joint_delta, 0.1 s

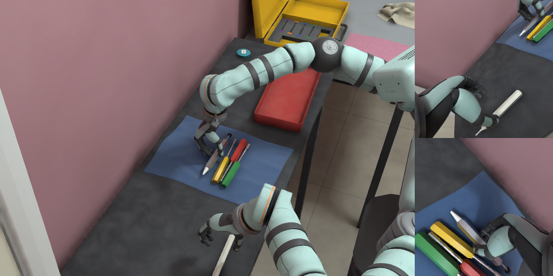R joints 125 28 -104 57 142 -88 77, 624 1 21, -50 2 -87, 86 -3 -50, 14, tips 13 26 105, 18 52 106, 3 52 105. L joints 122 103 -97 136 92 -75 90, 489 286 57, 0 0 -100, -100 -5 0, 46, tips 12 -10 105, 18 -68 105, 3 -69 106. Torso joints 114. Base. Camera 256 923 978, 29 -68 -67, -92 -40 1

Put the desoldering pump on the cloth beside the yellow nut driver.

R500504501501500499498486t502517494i499488496m500494498 L500496501500500498505500t500500500i500500500m500500500 B500500500
